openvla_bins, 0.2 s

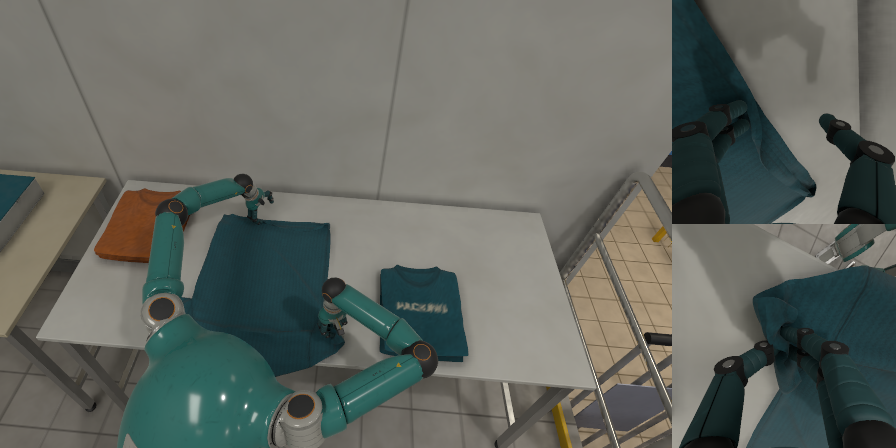R -13 347 1419, -4 68 74, -93 25 -27, 0, tips 0 -9 146, 12 4 146, -12 5 148. L -289 -54 1767, 18 38 91, 51 -82 24, 80, tips 0 49 146, 12 -48 147, -12 -48 147. Base. Camera 1332, 4 -67 -74

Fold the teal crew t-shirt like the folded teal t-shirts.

128 128 128 128 128 128 0 128 128 128 128 128 128 128 128 128 138 128 129 129 128 128 161 128 128 128 128 128 128 128 128 128 128 128 128
